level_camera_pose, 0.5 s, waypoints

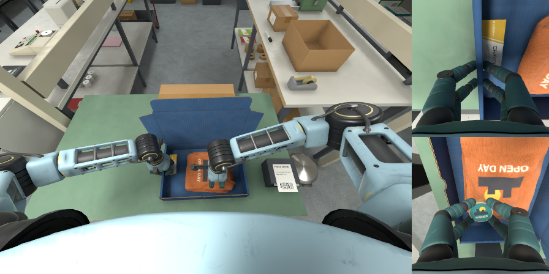R 40 599 161, 0 100 0, 0 0 100, 16, tips 19 -15 130, 19 17 131, -19 21 132, -19 -19 131. L -181 643 203, -1 100 0, 100 1 0, 4, tips 19 9 131, 19 -11 131, -19 -10 131, -19 11 130. Base. Head 0 60. Camera 697, 0 87 50, 100 0 0
R510650290500600500500500600016t500500500i500500500m500500500r500500500 L455661301499600500600501500004t500500500i500500500m500500500r500500500 B500500500 E500500

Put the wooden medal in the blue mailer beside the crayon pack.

R509650290500600500501500600000t500511496i502481492m502478491r502522491 L458661301500600501600500499000t500498499i500504498m500504498r500496498 E499500
